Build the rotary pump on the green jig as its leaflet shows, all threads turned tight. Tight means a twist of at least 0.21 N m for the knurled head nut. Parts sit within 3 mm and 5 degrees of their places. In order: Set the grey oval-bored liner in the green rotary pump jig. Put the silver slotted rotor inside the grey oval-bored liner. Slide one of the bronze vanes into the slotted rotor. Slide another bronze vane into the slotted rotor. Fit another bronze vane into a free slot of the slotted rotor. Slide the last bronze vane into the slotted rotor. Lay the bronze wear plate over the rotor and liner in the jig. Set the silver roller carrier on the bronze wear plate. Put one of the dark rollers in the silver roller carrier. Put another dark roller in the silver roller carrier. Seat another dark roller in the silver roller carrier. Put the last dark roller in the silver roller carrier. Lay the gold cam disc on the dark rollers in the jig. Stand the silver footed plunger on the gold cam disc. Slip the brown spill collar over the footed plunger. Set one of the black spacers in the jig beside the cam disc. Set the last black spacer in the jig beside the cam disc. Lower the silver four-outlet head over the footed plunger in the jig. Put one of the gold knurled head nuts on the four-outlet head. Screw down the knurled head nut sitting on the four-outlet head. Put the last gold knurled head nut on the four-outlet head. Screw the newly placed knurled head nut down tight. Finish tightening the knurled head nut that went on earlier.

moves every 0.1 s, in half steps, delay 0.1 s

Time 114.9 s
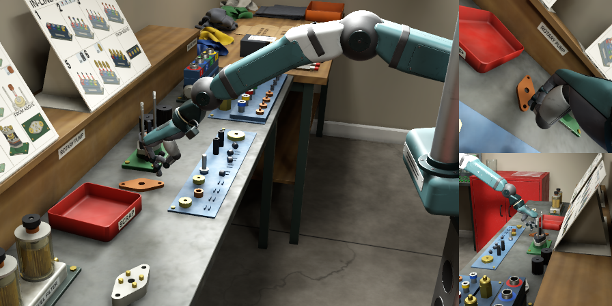C525 R462659557500600500403500526000t521544581i517546624m506544574e567567533

hold
R500500500
R500510500
R500520500
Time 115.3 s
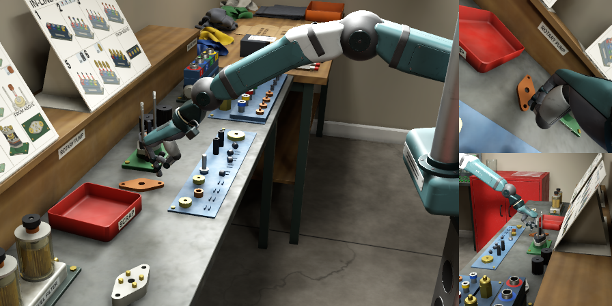C525 R462659557500600500403500526000t521544581i517546624m506544574e567567533

R502522499
R502520499
R500514500
R499508498
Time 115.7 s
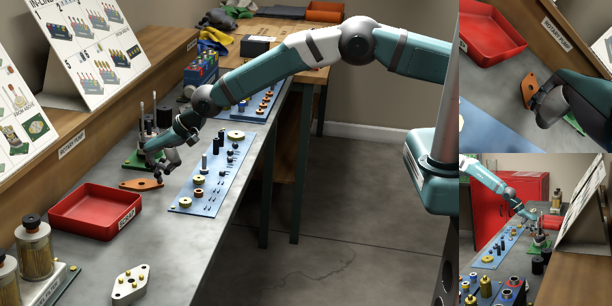C525 R462664557500600500403500526000t521544581i517546624m506544574e566570533

R500504485500498500500
R500502471500496500500
R499502459500494500500
R498502451500492500500i499503501
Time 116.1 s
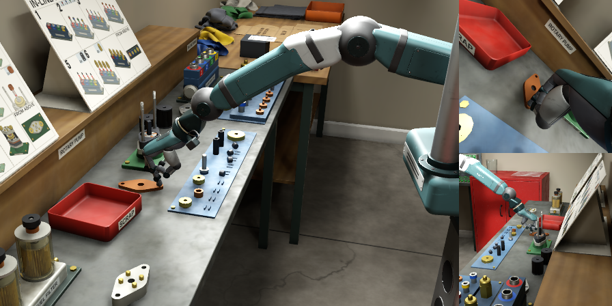C525 R462664554500600500403500524000t521544581i518546624m506544574e566569532

R500502448500492500500
R500502448500492500500i499504501
R499504446500492500500
R500504448499492498500
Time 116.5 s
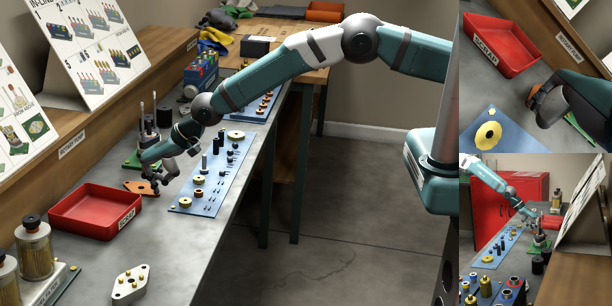C525 R462664543500600500402499519000t521544581i517548624m506544574e566567528

R499504452499494498500i499503501
R499502461500494500500i499504501
R499498475
R501490487i500502501
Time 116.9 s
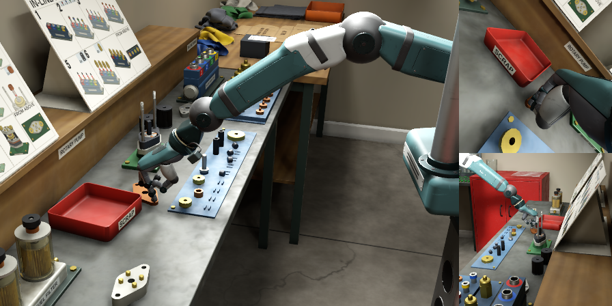C525 R462664535500600500401500514000t521544581i517548625m506544574e565566524

R501480496i500503501
R500472500i500502501
R500478500i500499500
Ri500497499
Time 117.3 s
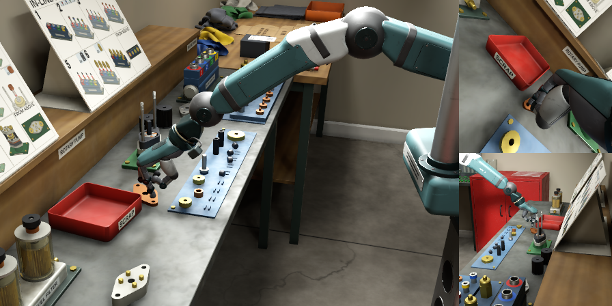C525 R462660534500600500401500514000t521544581i517550625m506544574e566563523

hold
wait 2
R500490500
R500478500
R502470499
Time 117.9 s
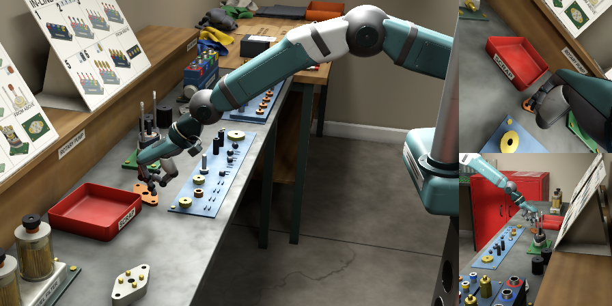C525 R462659534500600500401500514000t521544581i517548625m506544574e566562523

R502468499
R500480500
hold
hold
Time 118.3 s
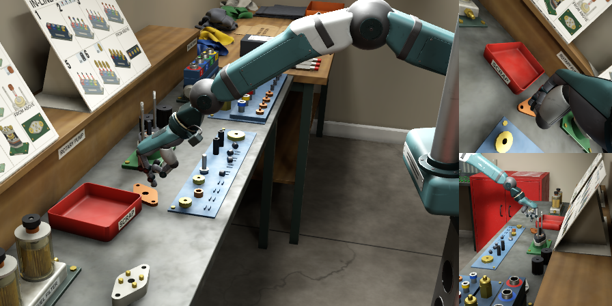C525 R462654534500600500401500514000t521544581i517548625m506544574e568559523

hold
hold
Rt500501507i499509502
Rt498492529i497527504
Rt496468542i498545502
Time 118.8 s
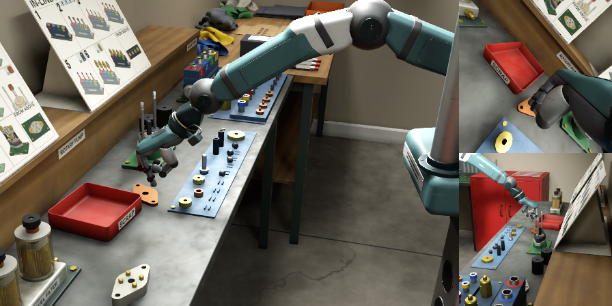C525 R462654534500600500401500514000t521544582i517550625m506544574e568559523

Rt495449533i499543498
Rt497455514i501531495
Rt499473500
Rt499489498
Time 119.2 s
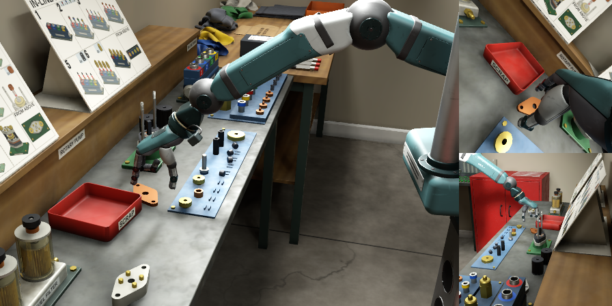C525 R462654534500600500401500514057t516499625i515598626m506544574e568559523

Rt500495499
hold
R500496500t500510501i500492501
R501486496502496499500t500513501i500487501
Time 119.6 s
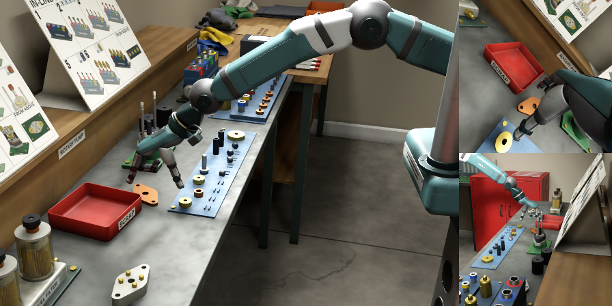C525 R462654534500600500401500514070t515488623i516604624m506544574e568559523

R499474490506490500500t500513501i500489500
R498462486508486500500t500508500i500494497
R496460487510484499500i500492488
R497464488508486500500t500501497i500495492
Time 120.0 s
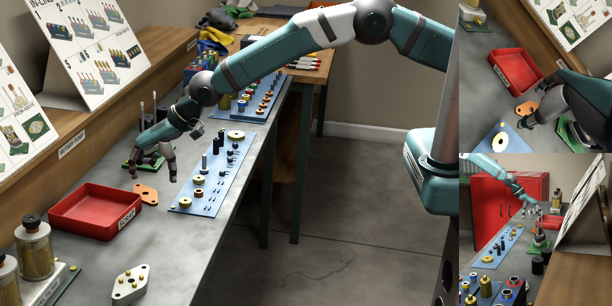C525 R461648532500600505400500507047t515504625i516589624m506544574e569556522

R497476490506490500500t500503494i500497492
R498488494t500505493
Rt499504493
Rt500504495i500499500
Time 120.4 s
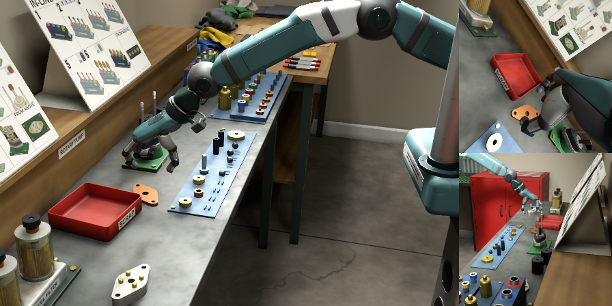C525 R461644531499600509400499500040t516508619i516583614m506544574e569553521

Rt500504500i500496499m500500499
Rt500501498i500500499m500500501
Rt500501500i500499500m501500500
Rt500503499i500497500m500500498 B503500502
